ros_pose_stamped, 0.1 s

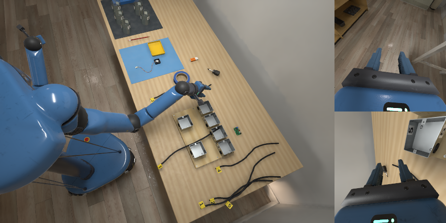R 660 -550 128, 64 -46 -62, -62 16 -77, 45. L 377 506 162, 35 74 -57, 91 -42 0, 48. Base. Camera 35 -594 1048, 38 17 -91, 52 -85 6
right_pose: {position: {x: 0.6596, y: -0.5495, z: 0.1277}, orientation: {x: -0.502, y: 0.745, z: -0.411, w: 0.153}}
right_gripper: {position: 0.0445}
left_pose: {position: {x: 0.3775, y: 0.5057, z: 0.1616}, orientation: {x: -0.747, y: -0.477, z: -0.391, w: 0.249}}
left_gripper: {position: 0.0483}
base: {forward: 0.0000, left: 0.0000, turn_left: 0.000}

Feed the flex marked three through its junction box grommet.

right_pose: {position: {x: 0.6726, y: -0.5322, z: 0.1289}, orientation: {x: -0.635, y: 0.628, z: -0.443, w: 0.074}}
right_gripper: {position: 0.0476}
left_pose: {position: {x: 0.3775, y: 0.5056, z: 0.1616}, orientation: {x: -0.747, y: -0.477, z: -0.391, w: 0.249}}
